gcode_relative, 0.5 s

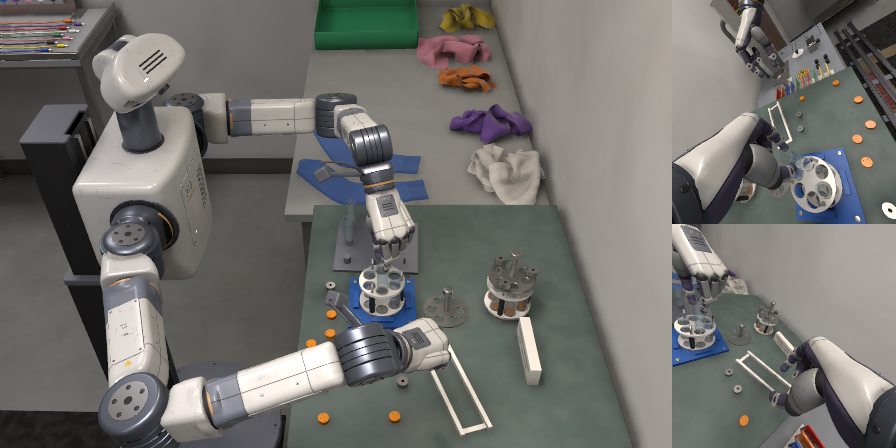R 559 -376 183, 0 30 -95, 82 55 18, 21, tips 15 22 125, 15 71 126, 7 44 74, -10 40 66, -22 39 59. L 510 -125 161, 0 0 -100, -35 94 0, 11, tips 15 -28 124, 15 -64 125, 6 -44 65, -10 -42 59, -21 -41 53. Camera 495 -1081 1069, -6 76 -65, 100 4 -4

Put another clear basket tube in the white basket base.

T1 G91 G1 X0.0 Y0.1 Z0.0 A0.0 B0.0 C0.0 S20.4
T2 G91 G1 X0.0 Y-0.6 Z-11.9 A0.3 B0.5 C0.0 S0.0
